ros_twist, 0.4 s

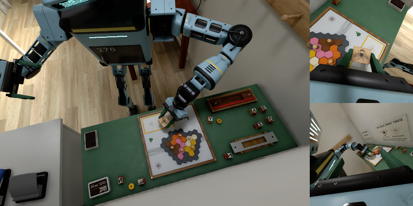R 396 -236 381, 17 98 -7, 91 -18 -38, 110. L 446 244 78, 36 -52 -77, -82 -58 1, 50. Base. Camera 727 242 847, -45 -5 -89, -1 100 -6

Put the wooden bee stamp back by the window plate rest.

right_twist: {linear: {x: 0.000, y: 0.000, z: 0.000}, angular: {x: 0.00, y: 0.00, z: 0.00}}
right_gripper: {position: 0.110}
left_twist: {linear: {x: 0.035, y: 0.192, z: -0.001}, angular: {x: -0.01, y: 0.00, z: 1.02}}
left_gripper: {position: 0.040}
cmd_vel: {linear: {x: 0.000, y: 0.000}, angular: {z: 0.000}}
